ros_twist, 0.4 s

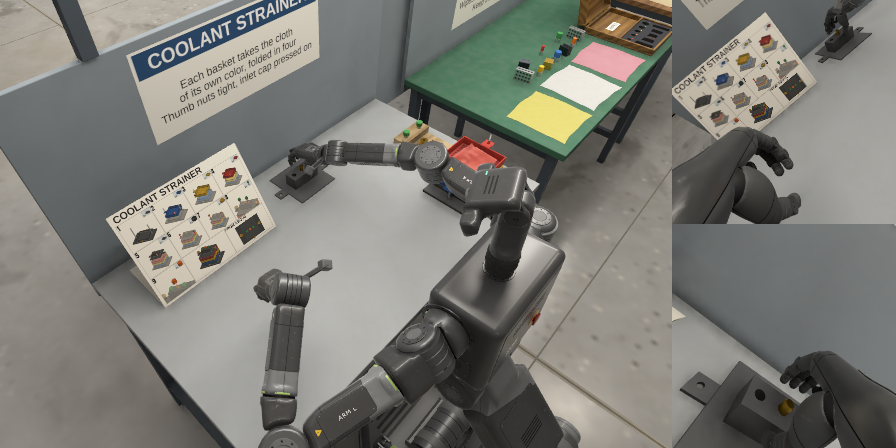R 793 -157 59, 31 0 -95, 95 1 31, 62, tips 15 10 124, 21 86 125, 4 89 125, -13 89 122, -27 90 109. L 398 281 162, -1 -9 -100, -99 17 0, 28, tips 15 -25 124, 24 -68 125, 6 -69 125, -10 -40 66, -22 -39 59. Base. Camera -143 674 1188, 45 -49 -75, -73 -68 0

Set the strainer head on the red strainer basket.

right_twist: {linear: {x: 0.003, y: 0.000, z: -0.044}, angular: {x: 0.00, y: 0.00, z: 0.00}}
right_gripper: {position: 0.062}
right_thumb: {thumb_x: -0.002, thumb_y: -0.034, thumb_z: 0.002}
right_index: {index_x: 0.000, index_y: 0.013, index_z: 0.000}
right_middle: {middle_x: 0.000, middle_y: 0.002, middle_z: 0.001}
right_ring: {ring_x: 0.000, ring_y: -0.003, ring_z: 0.000}
right_little: {little_x: 0.000, little_y: -0.008, little_z: 0.000}
left_twist: {linear: {x: 0.000, y: 0.000, z: 0.000}, angular: {x: 0.00, y: 0.00, z: 0.00}}
left_gripper: {position: 0.029}
left_thumb: {thumb_x: 0.000, thumb_y: 0.000, thumb_z: 0.000}
left_index: {index_x: 0.000, index_y: 0.000, index_z: 0.000}
left_middle: {middle_x: 0.000, middle_y: 0.000, middle_z: 0.000}
left_ring: {ring_x: 0.000, ring_y: 0.000, ring_z: 0.000}
left_little: {little_x: 0.000, little_y: 0.000, little_z: 0.000}
cmd_vel: {linear: {x: 0.000, y: 0.000}, angular: {z: 0.000}}
